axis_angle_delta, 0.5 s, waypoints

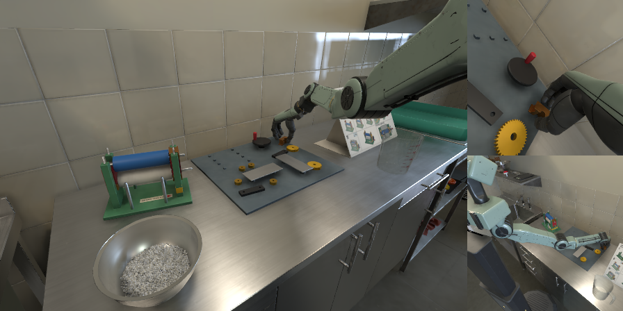R 636 -554 41, 4 -18 -98, 100 -7 5, 38, tips 20 27 149, 27 85 150, 5 84 150, -17 85 146. Base. Camera 209 378 448, 55 -71 -45, -79 -61 -2

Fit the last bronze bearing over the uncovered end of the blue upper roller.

position: 0.0 -0.1 -0.6; rotation: -0.69 -0.72 -0.09 0.2; gripper: 3.1; thumb: 0.0 0.6 0.0; index: 0.0 -0.5 0.0; middle: 0.0 -0.4 0.0; ring: 0.0 -0.4 0.0
base: 0.0 0.0 0.0
